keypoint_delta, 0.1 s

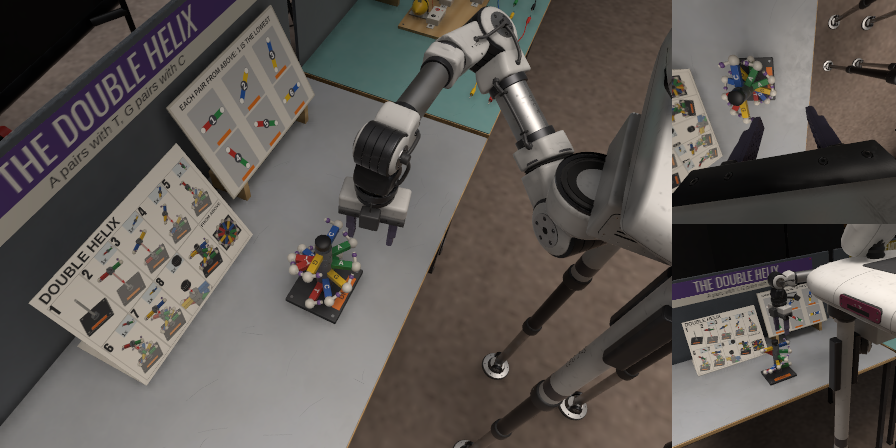R 62 743 481, 0 100 0, 97 0 -26, 59. Base. Camera 1803, 0 83 56, 100 0 0

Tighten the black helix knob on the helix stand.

done
